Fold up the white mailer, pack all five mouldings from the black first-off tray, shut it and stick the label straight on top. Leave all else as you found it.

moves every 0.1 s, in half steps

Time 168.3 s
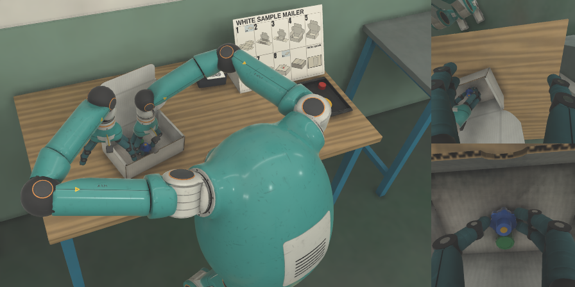C548 R468825527498600502421500439035t500473645i512524646m488526647e533736547 L446776473500600500403500476126t500576646i512426647m488426647e423728403

R500510502i500493498
Rt500510497
hold
hold
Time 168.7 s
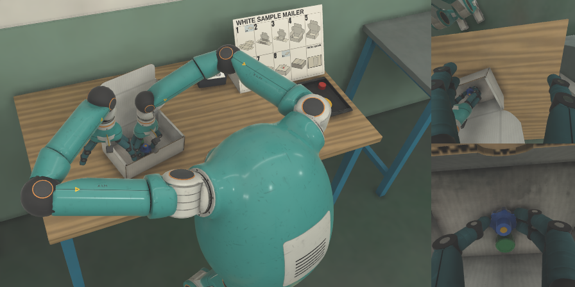C548 R467827528498600502421500439035t500473645i512524646m488526647e533736547 L446776473500600500403500476126t500576646i512426647m488426647e423728403

hold
R500500500t500507498i500494498m500494498
Rt500502500i500498500m500498500
R500498500t500499500i500501500m500501500
Rt500498500i500502500m500502500
R500498500t500497500i500504500m500503500
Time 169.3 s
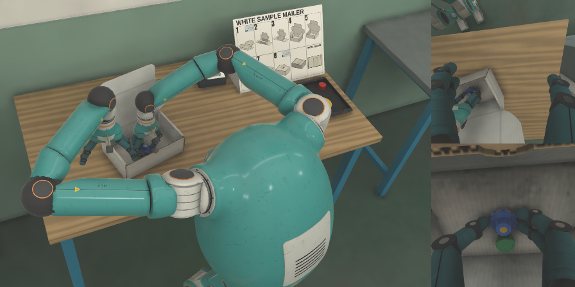C548 R468826528498600502421500439038t500471646i512525647m488527647e533736547 L446776473500600500403500476126t500576646i512426647m488426647e423728403

Rt500496500i500505500m500504500
Rt500495500i500508500m500506500
Rt500497500i500506500
Rt500498500
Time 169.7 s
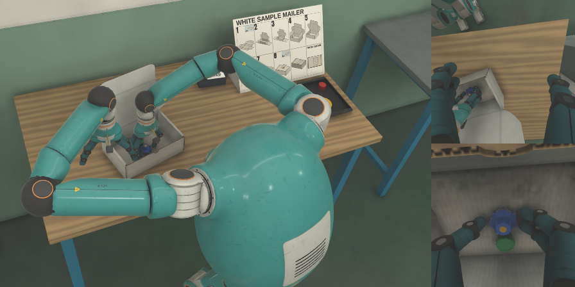C548 R468826528498600503421500439049t500466646i512532647m488532647e533736547 L446776473500600500403500476126t500576646i512426647m488426647e423728403

R500496500
R500486500
R500472500
R500454500
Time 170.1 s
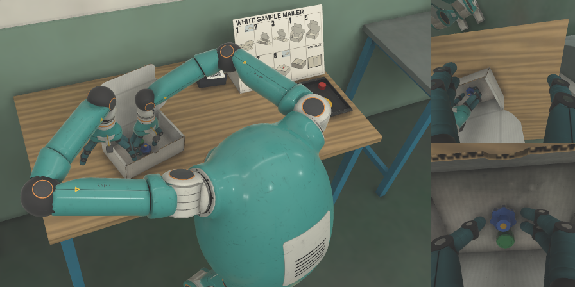C548 R468823528498600503421500439051t500466646i512533647m488533647e534734548 L446776473500600500403500476126t500576646i512426647m488426647e423728403

R502438498
R502428498
R502434498
R502462498
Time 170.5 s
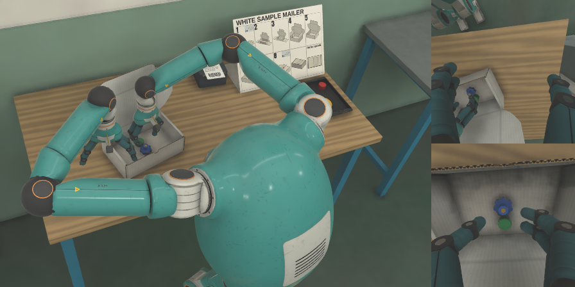C548 R468809527497600503421500439051t500465646i512533647m488533647e536725549 L446776473500600500403500476126t500576646i512426647m488426647e423728403

R500490500
hold
hold
R528474506500486500500t500494500i500506500m500506500
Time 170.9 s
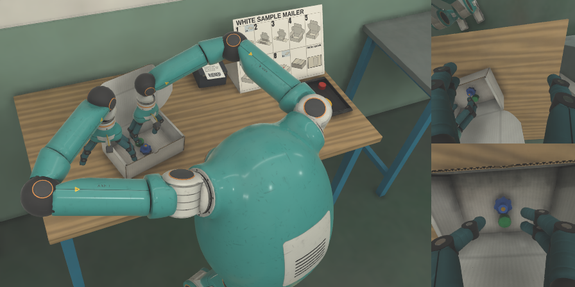C548 R468807527498600502421500439051t500465646i512533647m488533647e536725549 L446776473500600500403500476126t500576646i512426647m488426647e423728403

R558450514500474500500t500488500i500512500m500512500
R582458527500470500500
R595482540500470498500
R599496548500470498500
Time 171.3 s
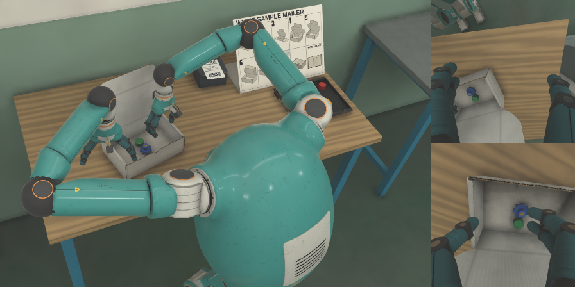C548 R484800533497600502435500424072t500454646i512544647m488544647e551717558 L446776473500600500403500476126t500576646i512426647m488426647e423728403

R597498548500470498500
R597500548500470498500e595490538
R597500548500470498500e597492532
R598500546500470498500e602494525
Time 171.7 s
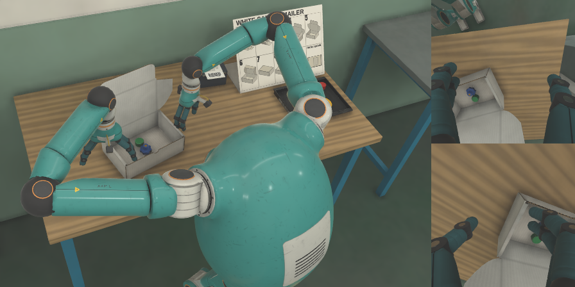C548 R506800543497600502455500411074t500454646i512545647m488545647e573715568 L446776473500600500403500476126t500576646i512426647m488426647e423729403

R598500546500470498500e604496518
R598500546500470498500e607500511
R598502546500470498500e610504504
R596498546500470498500e609500494
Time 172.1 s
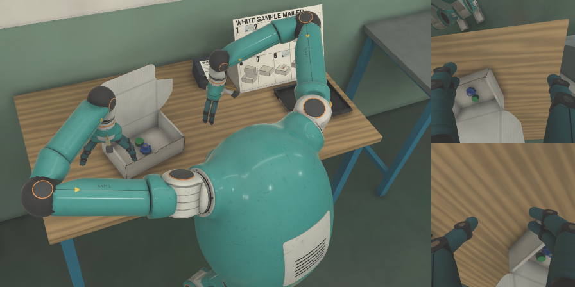C548 R527800554497600501476501403074t500454646i512545647m488545647e597715570 L446776473500600500403500476126t500576646i512426647m488426647e423729403

R598500546500470498500
R598500546500468498500
R598502544500468498500
R598500544500470500500
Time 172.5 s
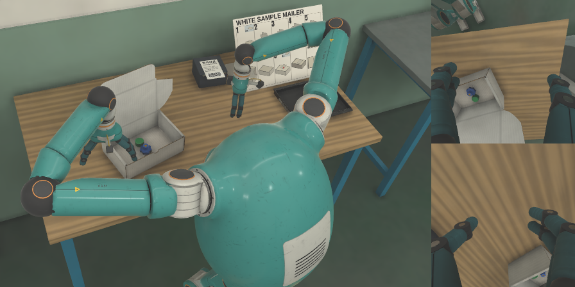C548 R549800564498600500500500400074t500454646i512545647m488545647e621716566 L446776473500600500403500476126t500576646i512426647m488426647e423728403

R596500546500470500500
R598500546500470498500
R598500544500470498500
R598500544502468500500
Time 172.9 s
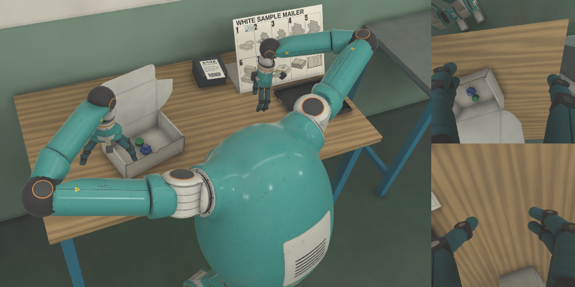C548 R571800574499600500522500402074t500454646i512545647m488545647e641719555 L446776473500600500403500476126t500576646i512426647m488426647e423728403

R596502546502468500500
R596504546500470498500
R598506546500470498500
R598508544500468500500e540510456
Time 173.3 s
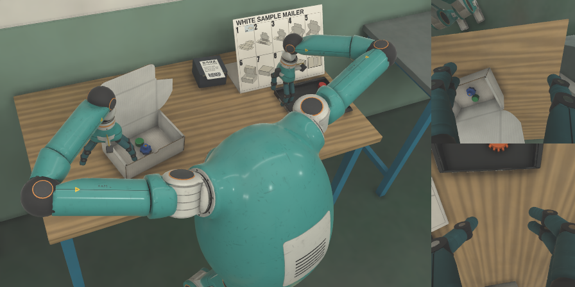C548 R593800584499600500544500410074t500454646i512545647m488545647e653720544 L446776473500600500403500476126t500576646i512426647m488426647e423728403

R596512544502470500500
R594522545502476500500
R591534541502482498500
R571558533500490498500
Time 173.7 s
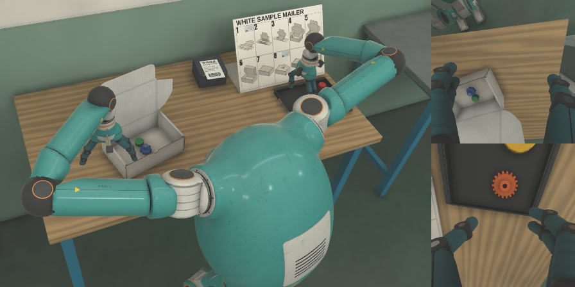C548 R614805593500600500560500420074t500454646i512545647m488545647e658721538 L446776473500600500403500476126t500576646i512426647m488426647e423729403

R548574522
R525552511502500500500
R507518503
hold
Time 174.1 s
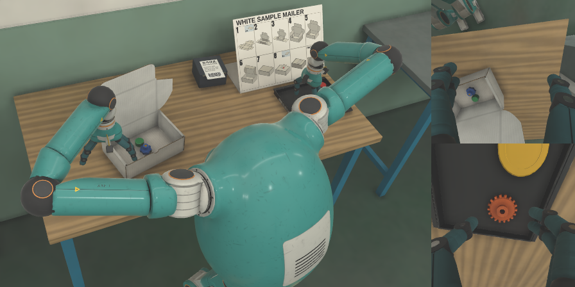C548 R621816596500600500561500421074t500454646i512545647m488545647e656721541 L446776473500600500403500476126t500576646i512426647m488426647e423729403

hold
R500514502
R501530504
R501538504
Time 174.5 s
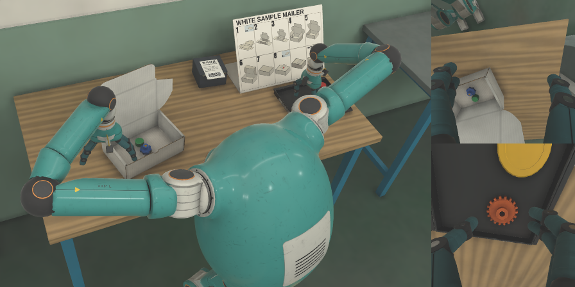C548 R621819596500600500561500421074t500454646i512545647m488545647e655721542 L446776473500600500403500476126t500576646i512426647m488426647e423729403

R500540502
R500534500
R500526500
R502514500
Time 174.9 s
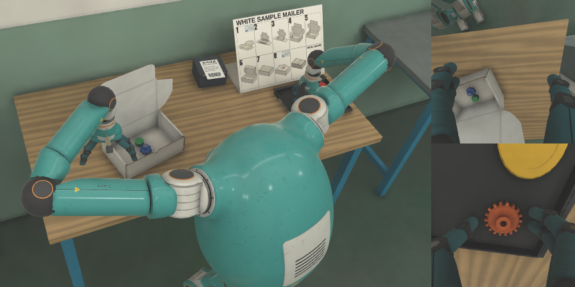C548 R621826597500600500561500421074t500454646i512545647m488545647e652722546 L446776473500600500403500476126t500576646i512426647m488426647e423729403

hold
R500504500
hold
Rt500504500i500496500m500496500
R500502500t500505500i500495500m500495500
hold
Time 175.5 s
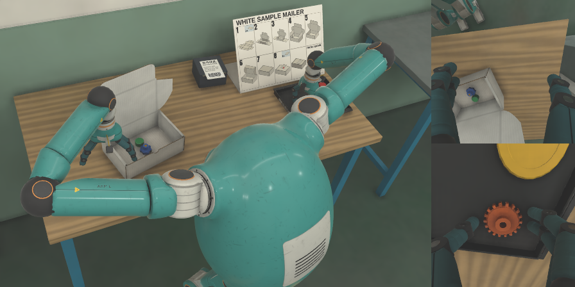C548 R621827597500600500561500421069t500456646i512542646m488543647e652722546 L446776473500600500403500476126t500576646i512426647m488426647e423729403

Rt500505500i500495500m500495500
Rt500505500i500495500m500495500
Rt500505500i500495500m500495500
Rt500505500i500495500m500495500
Rt500505500i500495500m500495500
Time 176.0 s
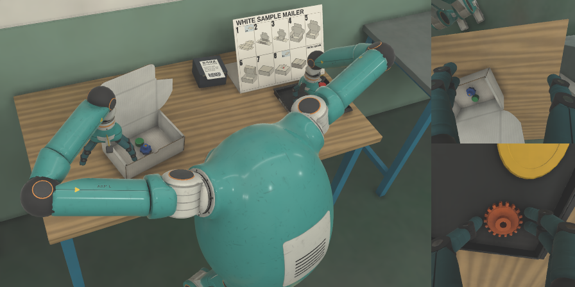C548 R621827597500600500561500421060t500461646i512538646m488539646e652722546 L446776473500600500403500476126t500576646i512426647m488426647e423729403

Rt500505500i500495500m500495500
Rt500505500i500495500m500495500
Rt500505500i500495500m500495500
Rt500505500i500495500m500495500
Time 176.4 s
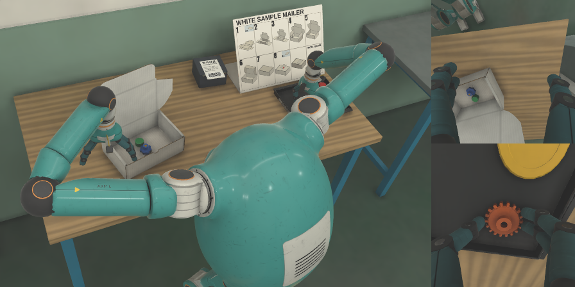C548 R621827597500600500561500421051t500465646i512533646m488534646e652722546 L446776473500600500403500476126t500576646i512426647m488426647e423729403

Rt500505500i500495500m500495500
Rt500501500i500499500m500499500
Rt500507498i500496499m500496499
Rt500513497i500492499m500492499
Rt500516496i500490498m500489498
Ri500490498
Ri500489498m500488498
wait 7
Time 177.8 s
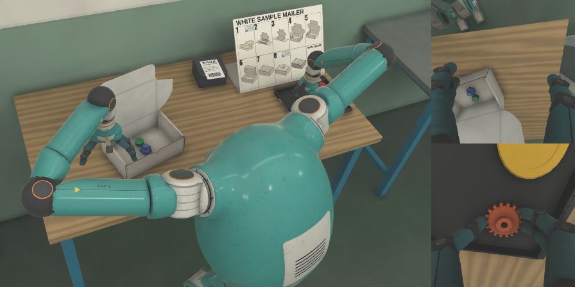C548 R621827597500600500561500421047t500468645i512531646m488532646e652722546 L446776473500600500403500476126t500576646i512426647m488426647e423729403

R500482500
R500462500
R500444500
R498434498
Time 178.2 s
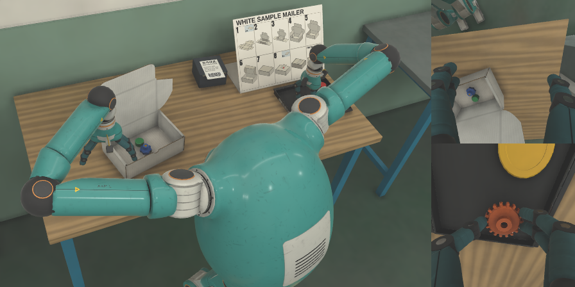C548 R621818597500600500561500421046t500468645i512531646m488532646e654721543 L446776473500600500403500476126t500576646i512426647m488426647e423729403

R480422492
R457420483e518504478
R434438472
R415462466
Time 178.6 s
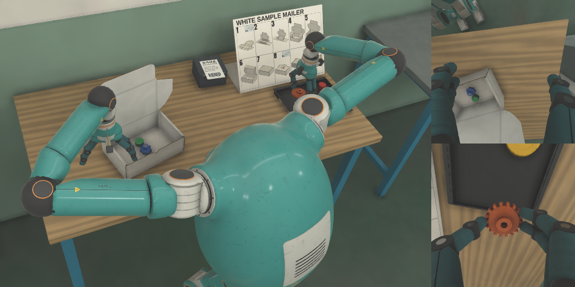C548 R610803592500600501561501421046t500468645i512531646m488532646e658721538 L446776473500600500403500476126t500576646i512426647m488426647e423728403

R405480460
R403486460
R403492458
R403496458498498500500
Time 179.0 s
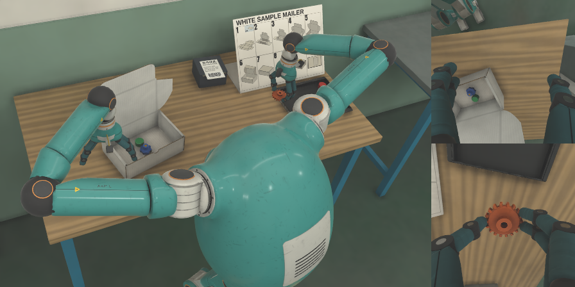C548 R588800583500600501561500421046t500468645i512531646m488532646e652720546 L446776473500600500403500476126t500576646i512426647m488426647e423729403

R403498460
R403498460
R403500458e431490550
R403500458
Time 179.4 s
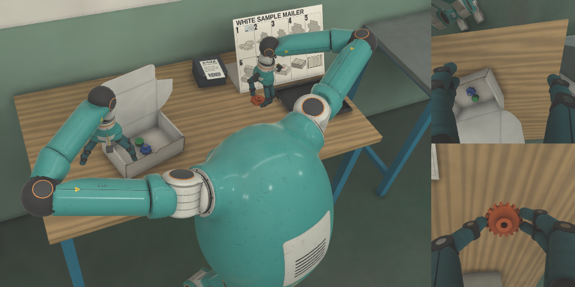C548 R567800574500600500562500421046t500468645i512531646m488532646e638718557 L446776473500600500403500476126t500576646i512426647m488426647e423729403

R403498460500500500500
R405500460
R403500460
R403500458
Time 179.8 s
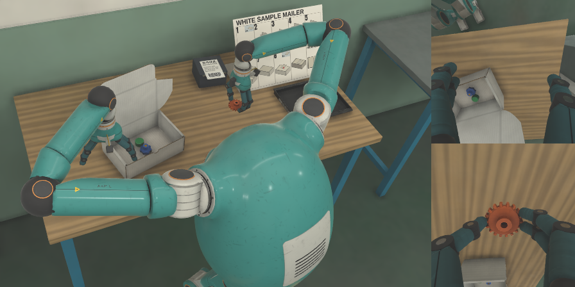C548 R545800565500600500561500421046t500468645i512531646m488532646e619717567 L446776473500600500403500476126t500576646i512426647m488426647e423729403

R403500458e399494524
R403500458e397494517
R405500458500500500500e393498509
R405502458e394502503
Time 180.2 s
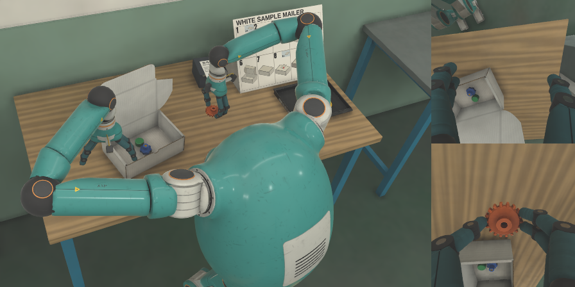C548 R524800555501600500561500421046t500468645i512531646m488532646e595716571 L446776473500600500403500476126t500576646i512426647m488426647e423728403

R403500458e397504496
R405498458e399504488
R404498456
R404502456
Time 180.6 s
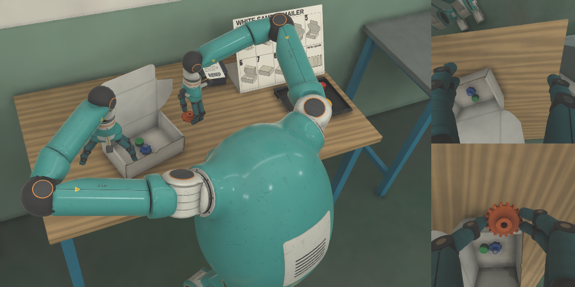C548 R502799546500600500561500421046t500468645i512531646m488532646e573717568 L446776473500600500403500476126t500576646i512426647m488426647e423728403

R404508456
R407516459
R422540472
R442566488
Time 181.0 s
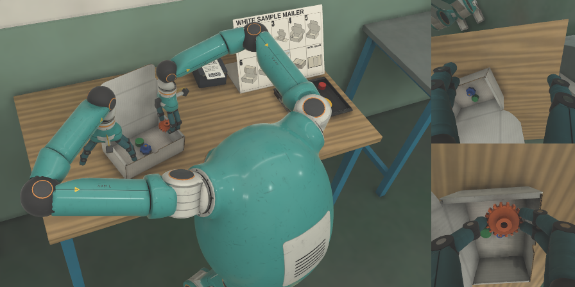C548 R484806538501600500561499421046t500468645i512531646m488532646e553723561 L446776473500600500403500476126t500576646i512426647m488426647e423728403

R467582501
R487586505
R497572505
R500552502
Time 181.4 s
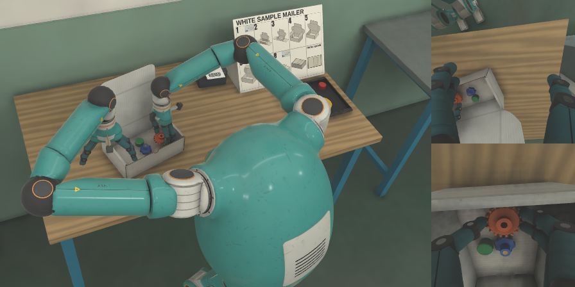C548 R481823539500600500562499421046t500468645i512531646m488532646e547734559 L446776473500600500403500476126t500576646i512426647m488426647e423728403

R500534502e493512497
R500524500
R500510500
hold
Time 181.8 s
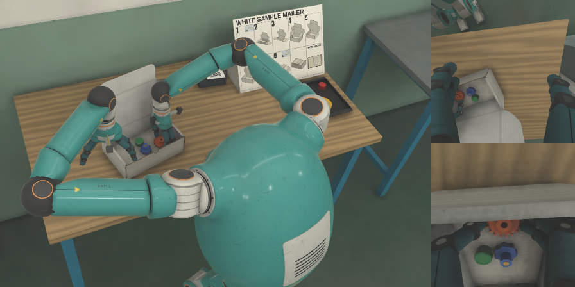C548 R481827539500600500562500421046t500468645i512531646m488532646e546737559 L446776473500600500403500476126t500576646i512426647m488426647e423729403

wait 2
Rt500507499i500494499m500494499
Rt500501500i500499500m500499500
R500498500t500498500i500501500m500501500
R500498500t500497500i500503500m500503500
Rt500497500i500504500m500504500
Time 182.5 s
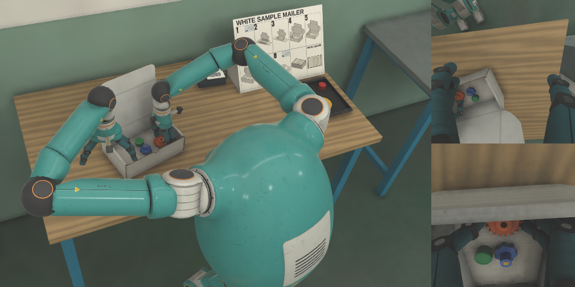C548 R481826539500600500562500421052t500465645i512533646m488534647e546736559 L446776473500600500403500476126t500576646i512426647m488426647e423729403

Rt500493500i500509500m500508500
Rt500493500
Ri500506500
hold
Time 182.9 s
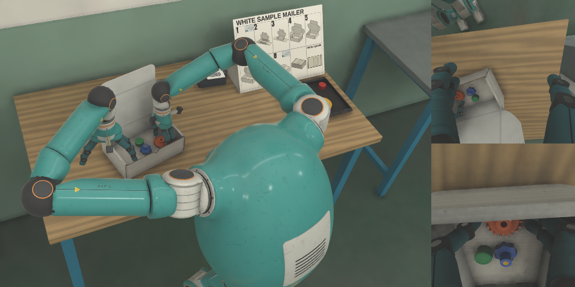C548 R481826539500600500562500421066t500458645i512541646m488541647e546736559 L446776473500600500403500476126t500576646i512426647m488426647e423729403

R500496500
R500486500t500499500
R500474500
R500456500
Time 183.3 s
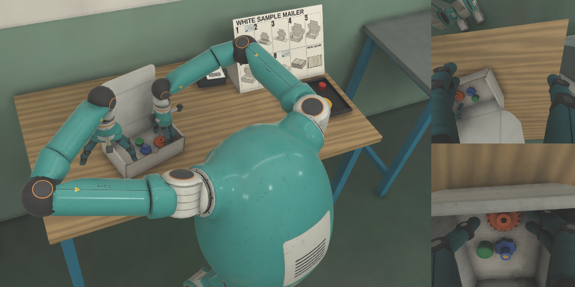C548 R481822539500600500561500421067t500457645i512541646m488541647e546735559 L446776473500600500403500476126t500576646i512426647m488426647e423729403

R500442500
R500430500
R500432500
R500456500
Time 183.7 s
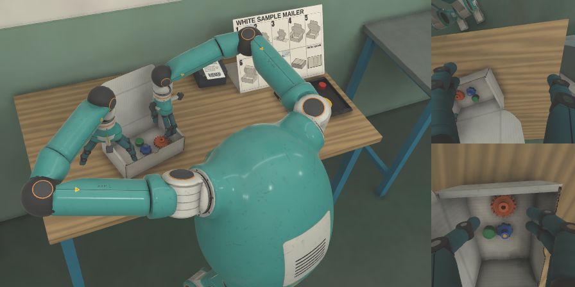C548 R481808539500600500561500421067t500457645i512541646m488541647e549727560 L446776473500600500403500476126t500576646i512426647m488426647e423729403

hold
hold
hold
R527474502500494500500t500495500i500505500m500505500
R557450508500488500500t500488500i500512500m500512500
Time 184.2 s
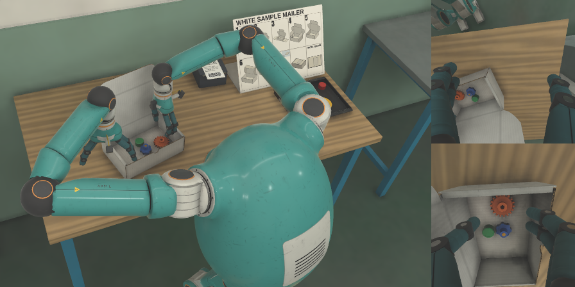C548 R483806539500600500563500422069t500456645i512542646m488542647e551724561 L446776473500600500403500476126t500576646i512426647m488426647e423729403

R579458523500486500500
R594482535500486500500t500493500
R599496541500486498500
R598498544500486498500e598488525
